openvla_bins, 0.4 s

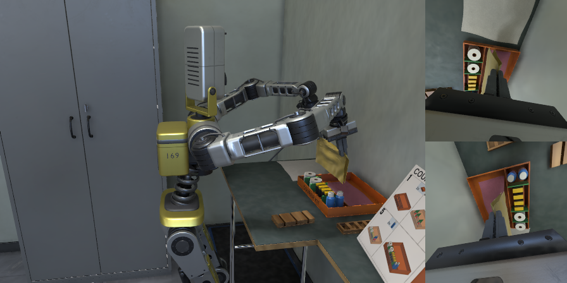R 482 40 1306, 29 86 41, -94 34 -3, 2. L 453 -23 1507, 30 92 25, 95 -32 4, 2. Base. Camera 674, -1 -95 -31

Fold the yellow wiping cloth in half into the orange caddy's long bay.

167 141 120 131 132 114 2 167 141 121 130 132 115 2 128 128 128
